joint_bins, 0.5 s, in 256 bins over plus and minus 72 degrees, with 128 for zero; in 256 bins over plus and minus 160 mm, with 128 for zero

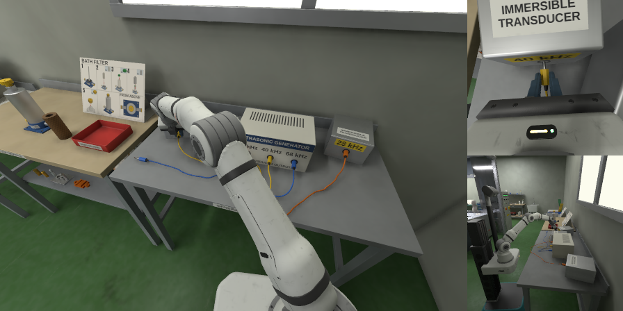R joints -43 50 58 -18 50 40, 671 490 57, 44 9 -89, 19 -98 0, 15. Torso joints 390. Base. Camera 5 159 576, 72 8 -69, 11 -99 0

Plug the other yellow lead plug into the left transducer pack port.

129 135 116 130 133 124 1 128 128 128 128
